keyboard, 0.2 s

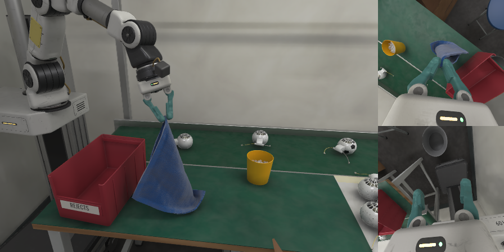R -679 309 569, 0 100 0, -97 0 24, 72. L -58 223 573, 30 92 -26, -94 24 -22, 2. Camera 490, 0 40 92, 100 0 0

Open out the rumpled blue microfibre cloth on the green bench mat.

L> a5 r20 s16 k4 q7 l1 x2
